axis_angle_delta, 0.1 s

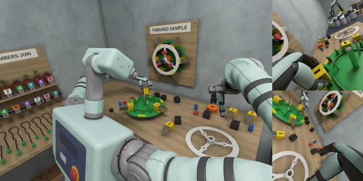R 469 -303 1038, 0 0 -100, 82 57 0, 81, tips 13 -10 103, 18 89 104, 3 90 105. L 592 167 955, -12 -31 -94, -52 83 -21, 28, tips 12 -18 104, 19 -59 105, 4 -59 105. Base. Camera -80 -425 1363, 63 66 -41, 68 -73 -11

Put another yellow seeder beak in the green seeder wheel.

right position: 0.0 0.0 0.0; thumb: 0.0 0.0 0.0; index: 0.0 0.0 0.0
left position: -0.1 -0.1 -0.1; rotation: 0.71 0.70 -0.01 0.8; gripper: 1.4; thumb: 0.4 -3.1 -1.2; index: -0.2 1.7 -0.5; middle: 0.0 1.4 -0.6
base: 0.0 0.0 0.0
